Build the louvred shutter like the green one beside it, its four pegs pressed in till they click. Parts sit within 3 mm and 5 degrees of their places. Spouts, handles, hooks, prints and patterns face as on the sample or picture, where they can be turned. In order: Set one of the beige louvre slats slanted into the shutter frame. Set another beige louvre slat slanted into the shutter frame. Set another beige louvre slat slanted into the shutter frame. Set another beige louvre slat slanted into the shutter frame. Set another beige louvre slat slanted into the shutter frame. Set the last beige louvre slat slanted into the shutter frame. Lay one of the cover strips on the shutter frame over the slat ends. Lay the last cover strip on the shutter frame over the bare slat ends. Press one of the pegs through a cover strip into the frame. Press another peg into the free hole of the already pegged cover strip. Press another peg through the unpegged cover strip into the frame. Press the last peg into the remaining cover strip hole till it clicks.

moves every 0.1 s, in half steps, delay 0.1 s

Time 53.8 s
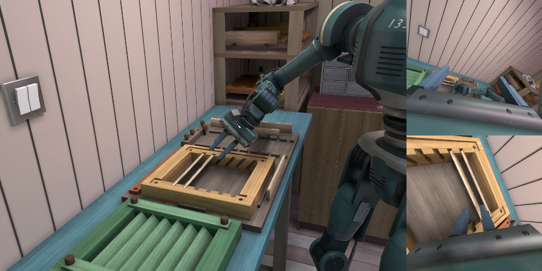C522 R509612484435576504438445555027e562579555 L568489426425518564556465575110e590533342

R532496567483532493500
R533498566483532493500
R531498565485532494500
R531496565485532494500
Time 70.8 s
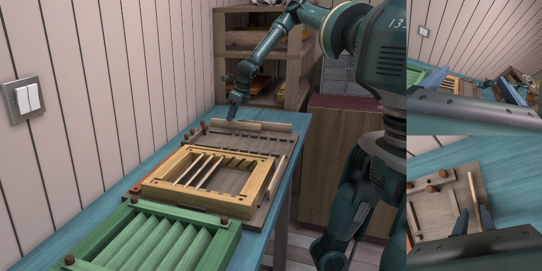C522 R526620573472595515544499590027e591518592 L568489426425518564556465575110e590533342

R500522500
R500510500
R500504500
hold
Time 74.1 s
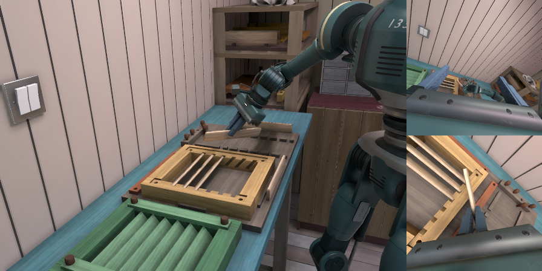C522 R519606500442581511456457579008e568578563 L568489426425518564556465575110e590533342

R492500414515468506500
R494500415513468505500
R494500415513468505500
R494500415515468506500
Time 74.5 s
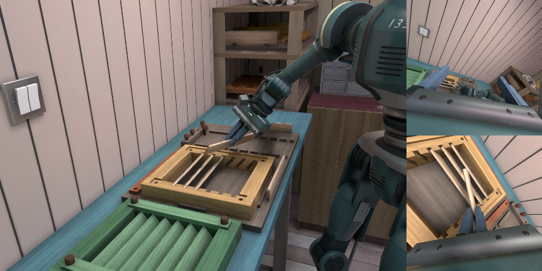C522 R517606484437578506442448562008e562581552 L568489426425518564556465575110e590533342

R494502415515468506500
R495504417513470505500
R496508427512472504500e474494452
R498518444509478505500
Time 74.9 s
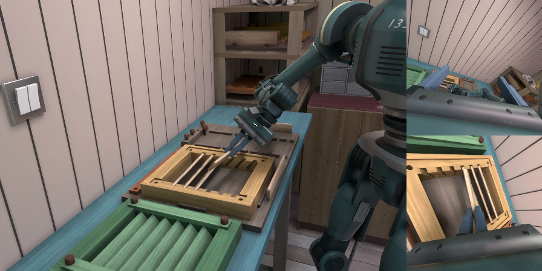C522 R516607465434575499431440541008e556582539 L568489426425518564556465575110e590533342

R499526463505486503500
R499522481502492501500
R500514496
R499506502500500500500
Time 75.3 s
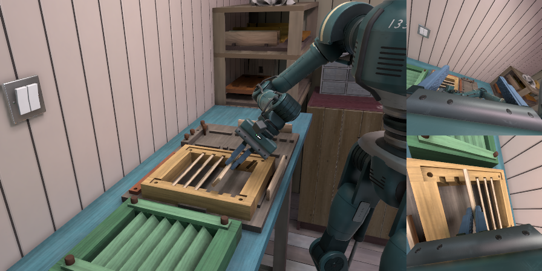C522 R515612456432573494428437530008e554583534 L568489426425518564556465575110e590533342

hold
R500500500
hold
hold
hold
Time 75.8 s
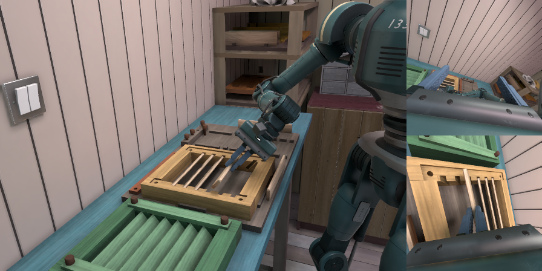C522 R515612457432573494429437530008e554583534 L568489426425518564556465575110e590533342

hold
R494508503502500501500
R486518504501500503500
R483522507
R483520507
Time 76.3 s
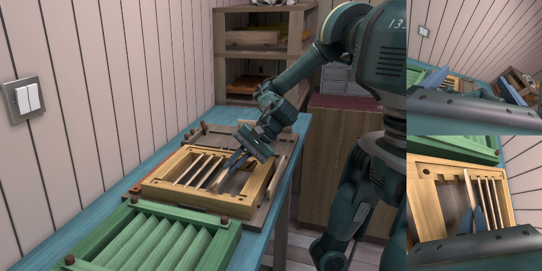C522 R513615458431573495429436529008e555583535 L568489426425518564556465575110e590533342

R485522508
R485522508
R485522508
R485520506
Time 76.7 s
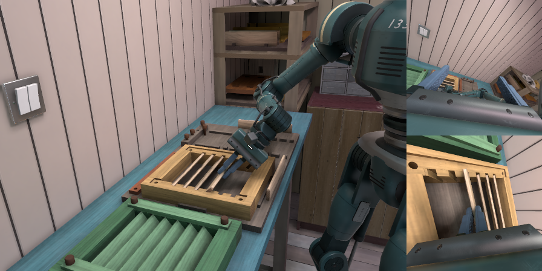C522 R509620459432573494429436529008e555583536 L568489426425518564556465575110e590533342

R490516506
R495508502
R497504501
hold
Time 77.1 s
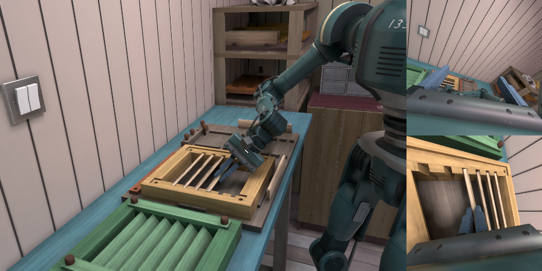C522 R508622460432573494429436529008e556583537 L568489426425518564556465575110e590533342

hold
R501500498500500500510
R501500498500500500507
hold
hold
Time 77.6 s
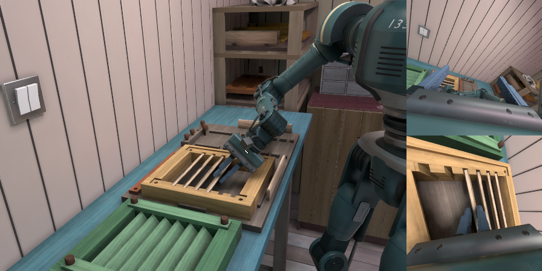C522 R508622460432573494429436529018e556583537 L568489426425518564556465575110e590533342

R508490498
R521470491
R525458500498508499500
R519458524491520495500
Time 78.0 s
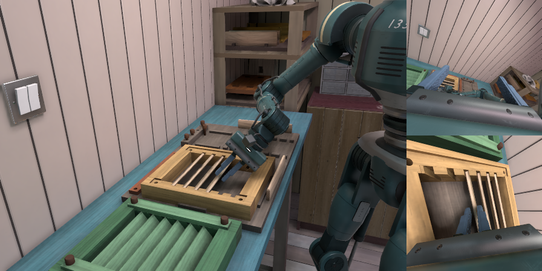C522 R511618459432573495429436530015e555583536 L568489426425518564556465575110e590533342

R508468543486530492512
R495482554483534493500
R487492557483534493500e509496530
R485496560486534492500
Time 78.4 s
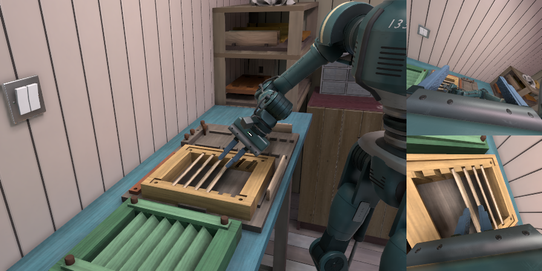C522 R512612468435576502436444552027e557583541 L568489426425518564556465575110e590533342

R487496566486534492500
R494498574483534493500
R502498585483534493500
R510498594485532494500
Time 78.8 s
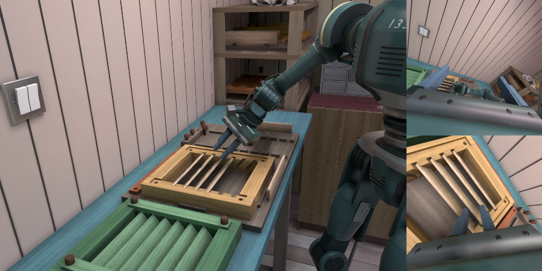C522 R510611483440580509449454573027e562583551 L568489426425518564556465575110e590533342

R515498602486532492500
R520498606486530492500
R523496608485530494500e551456587
R526498607487530495500e553442588
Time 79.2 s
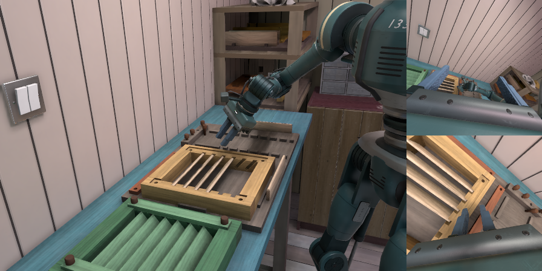C522 R513611503447584513464464586027e570579563 L568489426425518564556465575110e590533342

R527498606488530493500
R531498606486530492500
R539496596485528494500
R547496580487526495500
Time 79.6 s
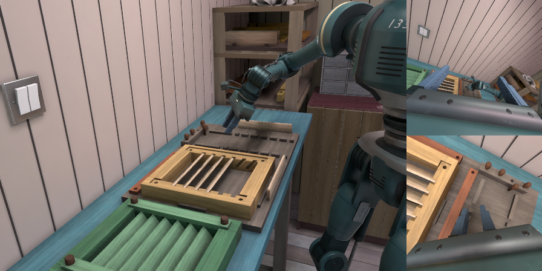C522 R520610529455588515486476596027e585557586 L568489426425518564556465575110e590533342

R552496567489524494500
R555498557489522494500e503314520
R561498551488520493500e497316494
R569496558488524493500e510338478
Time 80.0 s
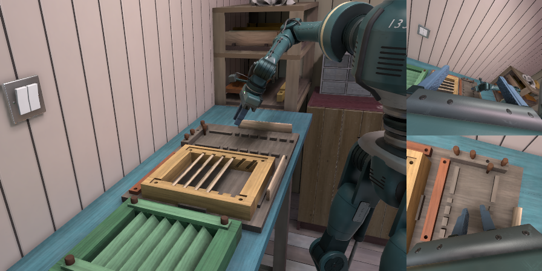C522 R532609543461591515503485599027e588520591 L568489426425518564556465575110e590533342

R578496565486528492500e527362471
R584498568484528491500
R580502566485528494500
R571510557488524493500
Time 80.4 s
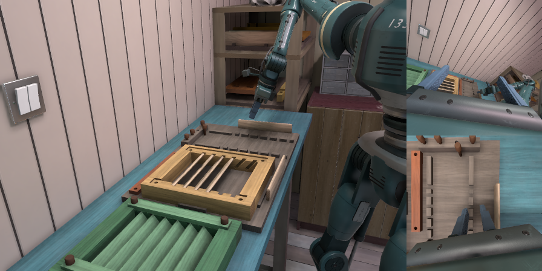C522 R549608557469594513524495597027e596495585 L568489426425518564556465575110e590533342

R551522539492518493500
R531530523496510495500
R513524509496504498500
R504514505
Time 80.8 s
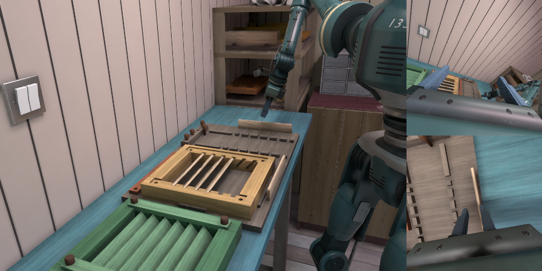C522 R559613564473596511535499594027e599495586 L568489426425518564556465575110e590533342

hold
hold
hold
hold
hold
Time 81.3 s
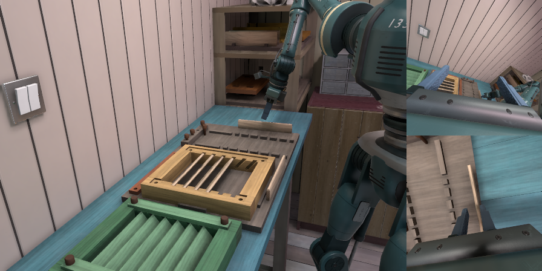C522 R559614565473596511535500594027e599496586 L568489426425518564556465575110e590533342

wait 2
R500518500
R502534501
R500536500
R500530500
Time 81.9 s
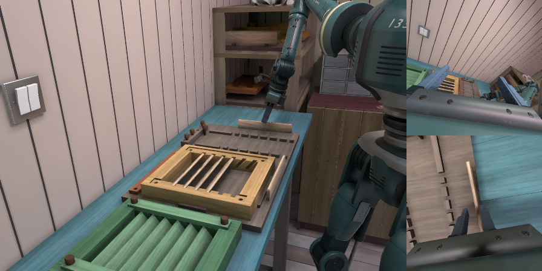C522 R560619565473596510535500594027e598502589 L568489426425518564556465575110e590533342

R501520498
R500510500
R500504500
hold
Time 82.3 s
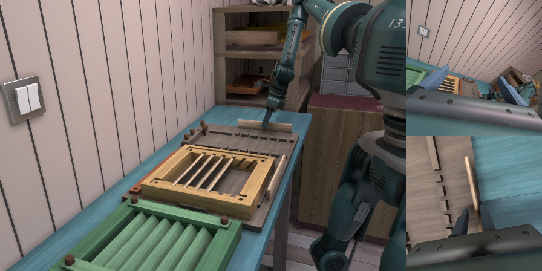C522 R560622565473596511535500594027e597505590 L568489426425518564556465575110e590533342

hold
R500500500500500500473
hold
hold
hold
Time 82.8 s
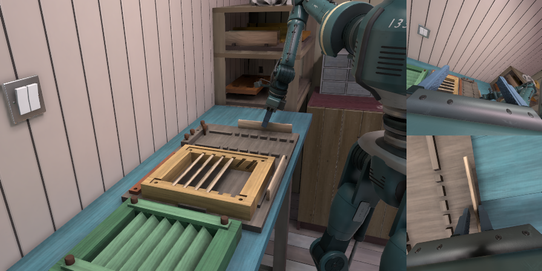C522 R560622565473596511535500594016e597505590 L568489426425518564556465575110e590533342

hold
hold
R500496500
R500476500
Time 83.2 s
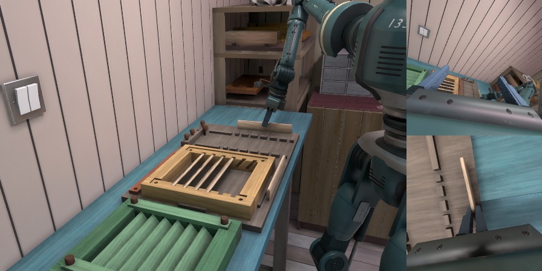C522 R560622565473596511535500594008e597505590 L568489426425518564556465575110e590533342

R497452501502500501500
R491428495504498502500
R478418486504492502500
R454440464509482505500e481458472
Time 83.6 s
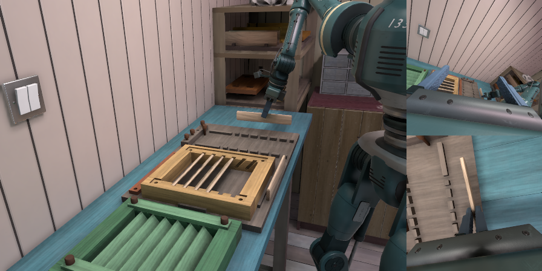C522 R558610564472595512534498594008e600496586 L568489426425518564556465575110e590533342

R432474440512474507500
R421494432515472506500
R421500432515470506500
R428500436512472507500
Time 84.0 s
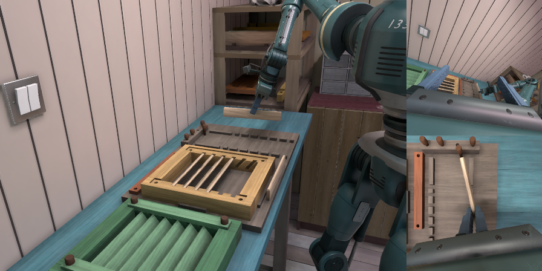C522 R544605552467593515515489598008e592496585 L568489426425518564556465575110e590533342

R434500441511476508500
R444500449510480507500
R458500464509486505500
R471498473507490504500
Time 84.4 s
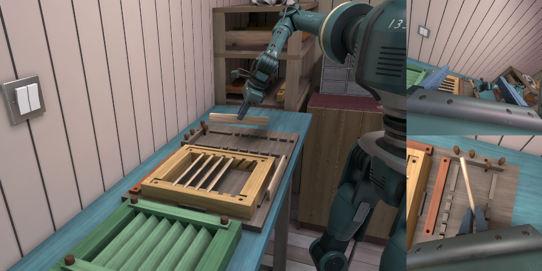C522 R530606539460590516496481598008e588535592 L568489426425518564556465575110e590533342

R479500472507490504500
R478500465507488504500
R475502457507486504500
R476502435510480503500
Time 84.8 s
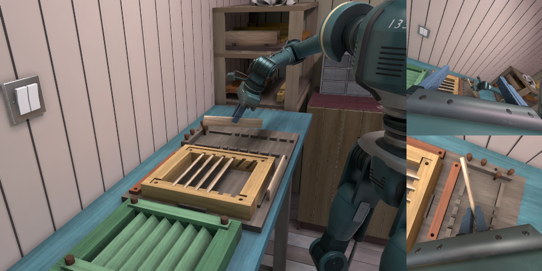C522 R525605533457589516489477597008e589555588 L568489426425518564556465575110e590533342

R477500408512474504500
R479498395512472507500
R483500393512472507500
R485500394512472507500
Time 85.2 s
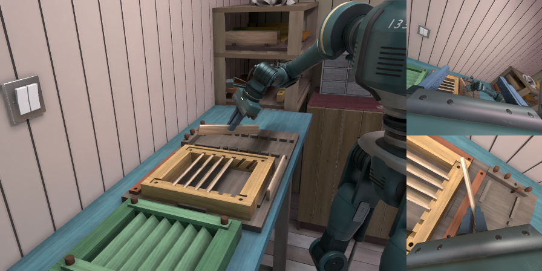C522 R520606510450585515470467589008e575578569 L568489426425518564556465575110e590533342

R487500395512472507500
R488500396513472505500
R490500397513470505500
R498500408515468506500
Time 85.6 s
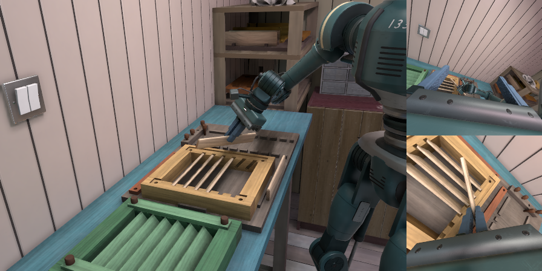C522 R517606487443582511453457577008e564585550 L568489426425518564556465575110e590533342

R506500421514468508500
R514500432514468508500
R519502440515468506500
R521502445515468506500
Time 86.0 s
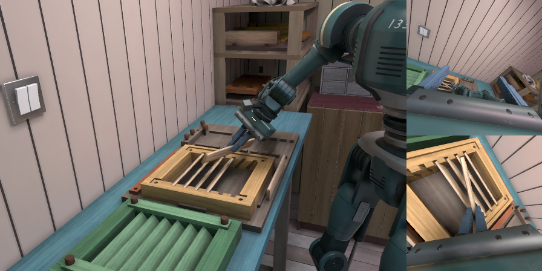C522 R520606472437578506439446558008e559585540 L568489426425518564556465575110e590533342

R521502448515468506500
R520504451513470505500
R518510455512472504500
R515520465509478505500
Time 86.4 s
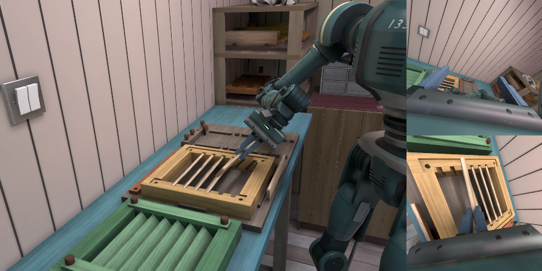C522 R523607462434575500431439539008e557585535 L568489426425518564556465575110e590533342

R511524476507486504500e498498492
R506520489
R502512496
hold
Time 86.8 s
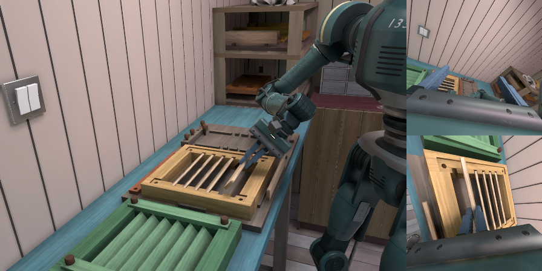C522 R525612458433574497429436530008e557585533 L568489426425518564556465575110e590533342

hold
hold
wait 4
R494510503502498501500
R485518506504500502500
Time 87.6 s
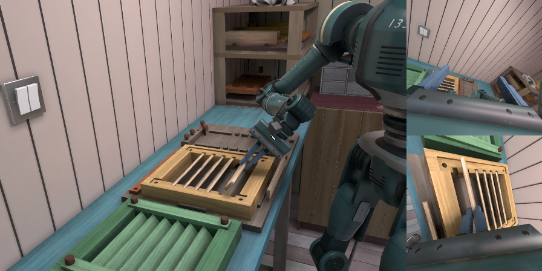C522 R525613458432574497429436529008e557585533 L568489426425518564556465575110e590533342

R482522508
R483522507
R485522508
R485522508
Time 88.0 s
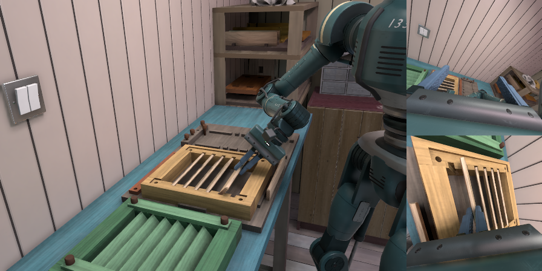C522 R521617460432573498430435529008e557585534 L568489426425518564556465575110e590533342

R485522508
R485520508
R488516505
R494508503
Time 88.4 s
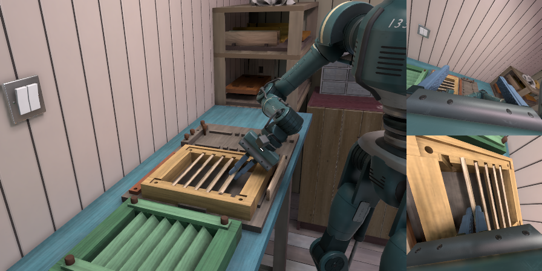C522 R518622461432573498429435529008e558585537 L568489426425518564556465575110e590533342

R497504501
hold
hold
hold
R501500498500500500510
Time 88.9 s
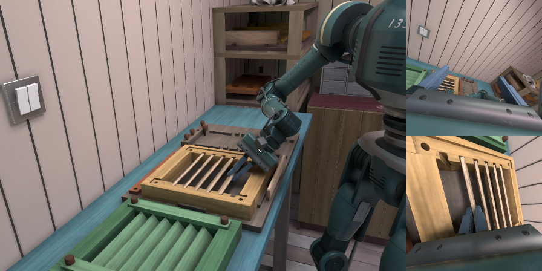C522 R517622461432573498429435529008e558585537 L568489426425518564556465575110e590533342

R500500500500500500507
hold
hold
R508490498
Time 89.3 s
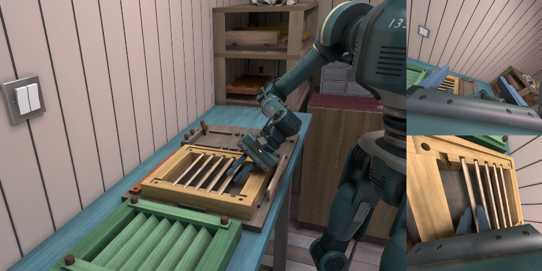C522 R517622461432573498429435529015e558585537 L568489426425518564556465575110e590533342

R521472491
R538460489498500495500
R554458493492500482500
R561466501487500473500
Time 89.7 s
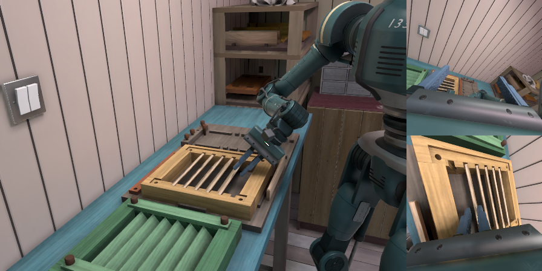C522 R524616460435576497427438530015e558586535 L568489426425518564556465575110e590533342

R557476508486500467500e505502512
R552486510486500467500e507500517
R546490511486500467500
R546492511484500466500
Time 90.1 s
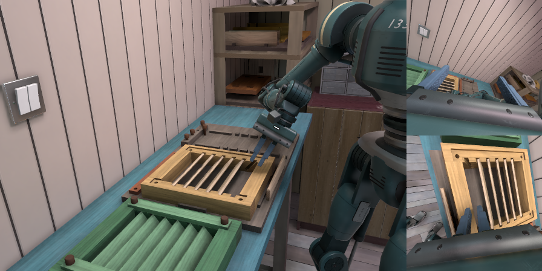C522 R537610462457589487414464536015e560586539 L568489426425518564556465575110e590533342

R548494512484500466500
R546496511486500467500
R542500511487500470500
R534508509488500475500
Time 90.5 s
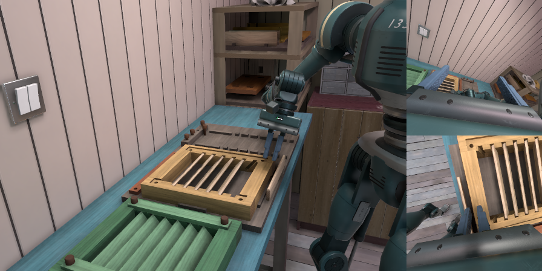C522 R547609464480595476408490539015e565588545 L568489426425518564556465575110e590533342

R526518507493500480500
R516520504495500488500
R506516501
R502510501
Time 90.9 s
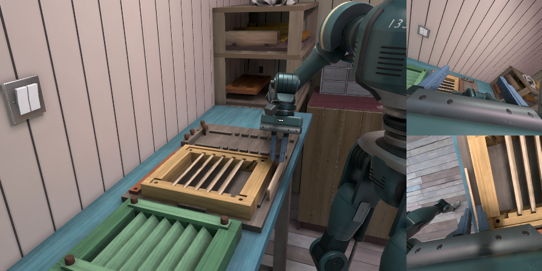C522 R551613465489595472408501539015e569589548 L568489426425518564556465575110e590533342

hold
hold
R500500500
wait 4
R500518500
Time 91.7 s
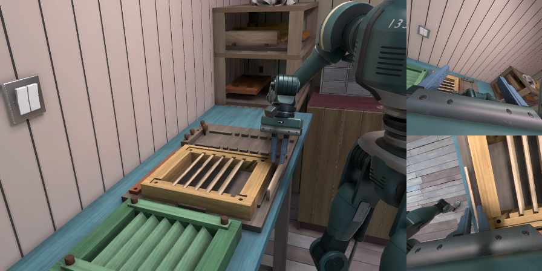C522 R551613465489595472408501539015e569589549 L568489426425518564556465575110e590533342

R499534497
R501536498
R500530500
R500520500
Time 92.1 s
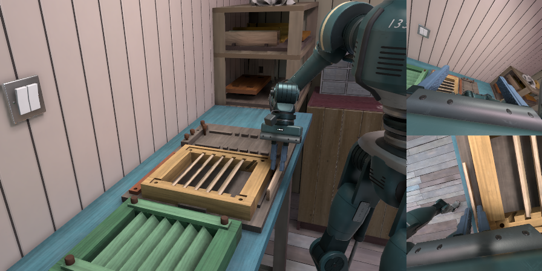C522 R551620465489595472408501539015e572590550 L568489426425518564556465575110e590533342

R500512500
hold
hold
R500500500500500500485
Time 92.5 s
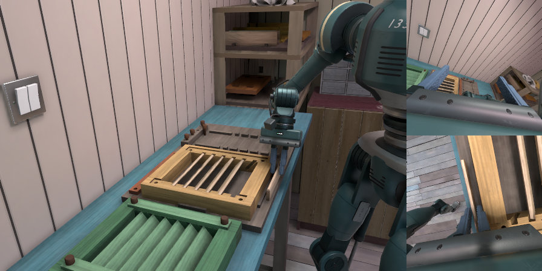C522 R551622465489595472408501539015e572590550 L568489426425518564556465575110e590533342

hold
hold
hold
R500496500
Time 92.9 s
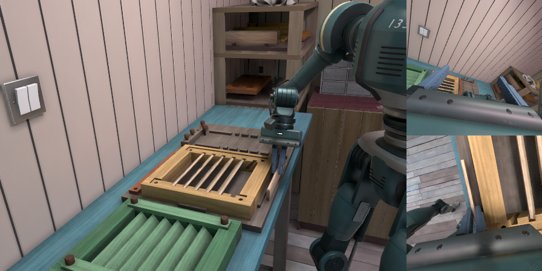C522 R551622465489595472408501539008e572590550 L568489426425518564556465575110e590533342

R500476500
R498450499
R493432496503500506500
R487426491508500515500
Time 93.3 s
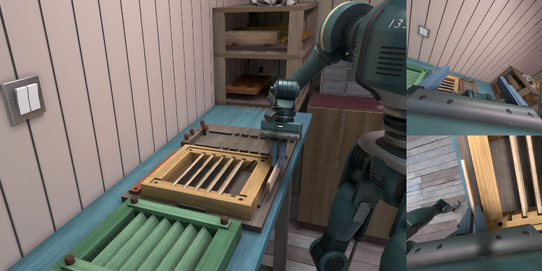C522 R551615465488595472408500539008e570589549 L568489426425518564556465575110e590533342

R478448486512500525500
R469476481513500530500
R468492480514500533500
R468498480515500535500
